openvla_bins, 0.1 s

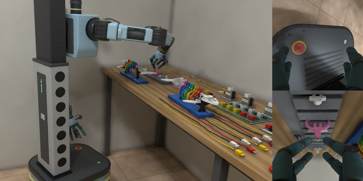R 137 -173 1822, -28 63 73, -91 7 -40, 20, tips 18 -18 131, 19 18 132, -19 19 131, -19 -19 131. L -398 316 1833, 43 90 2, 58 -26 -77, 112, tips 19 66 131, 19 -66 131, -19 -66 131, -19 66 131. Base. Camera 1173, 5 -96 -27

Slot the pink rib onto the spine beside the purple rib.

128 132 129 128 128 128 24 128 125 127 128 130 127 128 130 127 128 126 127 128 128 128 128 128 128 255 128 128 128 128 128 128 128 128 128 128 128 128 128 128 128
